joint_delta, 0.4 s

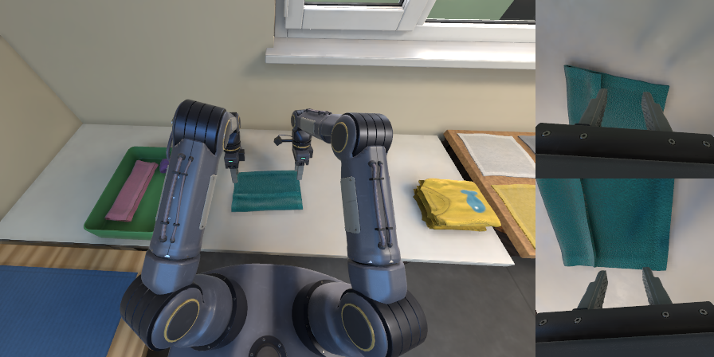R joints -17 66 -12 61 -7 75 -80, 547 -96 57, -29 -3 -96, 95 9 -29, 47. L joints -23 63 -36 73 15 70 91, 519 159 56, -30 -2 -95, 95 9 -30, 47. Torso joints 524. Base. Head 3 55. Camera 47 4 727, 57 3 -82, 5 -100 0

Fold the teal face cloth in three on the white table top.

R481455491563480374515503 L467461485560498371497503 B500500500
